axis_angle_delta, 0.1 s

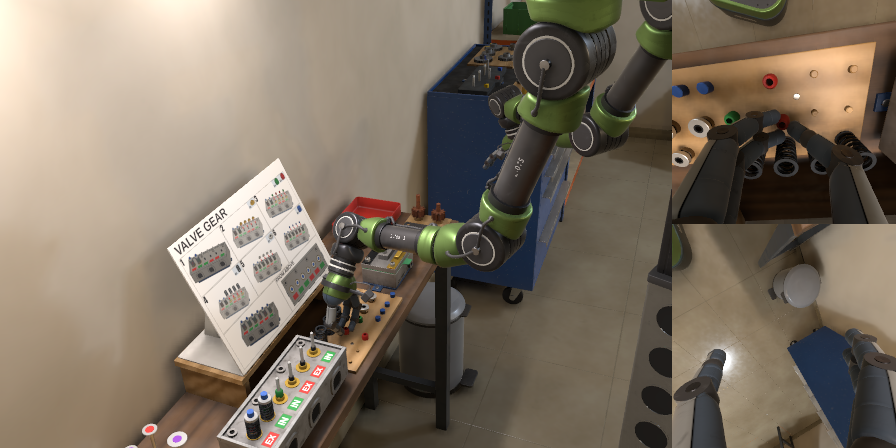R 560 -414 959, 27 -10 -96, 96 -1 27, 126, tips 0 -75 146, 12 74 147, -12 74 147. L 514 329 878, 0 -2 -100, -13 99 -2, 4, tips 0 12 145, 12 -12 147, -12 -5 145. Base. Camera -413 1164 1867, 64 -58 -50, -70 -71 -8

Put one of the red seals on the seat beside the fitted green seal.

right position: 0.0 0.0 0.0
left position: -1.1 2.7 4.7; rotation: 0.01 0.16 -0.99 3.6; gripper: 0.0; thumb: 0.0 -0.2 -0.1; index: 0.0 0.6 -0.2; middle: 0.0 -0.1 0.1
base: 0.0 0.0 0.0
